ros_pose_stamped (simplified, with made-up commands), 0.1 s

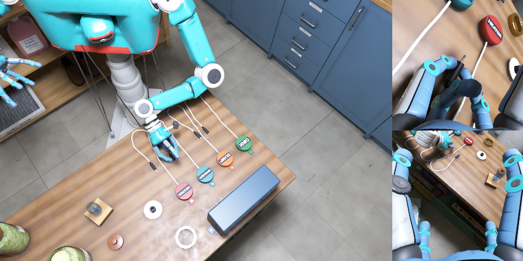R 387 -142 328, 24 81 -54, 78 -49 -39, 126, tips 0 -73 123, 72 0 123, 0 72 123, -72 0 123. L 478 302 25, 63 53 -56, 41 39 83, 66, tips 0 97 106, 10 0 125, 0 17 79, -10 0 125. Base. Camera 885 437 1086, -44 -4 -90, -8 100 -1
right_pose: {position: {x: 0.3868, y: -0.1422, z: 0.3282}, orientation: {x: -0.809, y: -0.340, z: -0.304, w: 0.371}}
right_gripper: {position: 0.1261}
right_thumb: {thumb_x: 0.0000, thumb_y: -0.0725, thumb_z: 0.1232}
right_index: {index_x: 0.0724, index_y: 0.0000, index_z: 0.1233}
right_middle: {middle_x: 0.0000, middle_y: 0.0724, middle_z: 0.1233}
right_ring: {ring_x: -0.0724, ring_y: 0.0000, ring_z: 0.1233}
left_pose: {position: {x: 0.4778, y: 0.3017, z: 0.0250}, orientation: {x: 0.361, y: 0.807, z: 0.421, w: 0.203}}
left_gripper: {position: 0.0659}
left_thumb: {thumb_x: 0.0000, thumb_y: 0.0967, thumb_z: 0.1062}
left_index: {index_x: 0.0104, index_y: 0.0000, index_z: 0.1247}
left_middle: {middle_x: 0.0000, middle_y: 0.0174, middle_z: 0.0788}
left_ring: {ring_x: -0.0100, ring_y: 0.0000, ring_z: 0.1246}
base: {forward: 0.0000, left: 0.0000, turn_left: 0.000}

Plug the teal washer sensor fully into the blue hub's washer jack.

right_pose: {position: {x: 0.3867, y: -0.1422, z: 0.3282}, orientation: {x: -0.809, y: -0.340, z: -0.304, w: 0.371}}
left_pose: {position: {x: 0.4847, y: 0.3175, z: 0.0456}, orientation: {x: 0.358, y: 0.810, z: 0.419, w: 0.198}}
left_gripper: {position: 0.0661}
left_thumb: {thumb_x: 0.0000, thumb_y: 0.0979, thumb_z: 0.1058}
left_index: {index_x: -0.0038, index_y: 0.0000, index_z: 0.1179}
left_middle: {middle_x: 0.0000, middle_y: 0.0171, middle_z: 0.0790}
left_ring: {ring_x: 0.0040, ring_y: 0.0000, ring_z: 0.1178}
base: {forward: -0.0001, left: 0.0000, turn_left: 0.000}
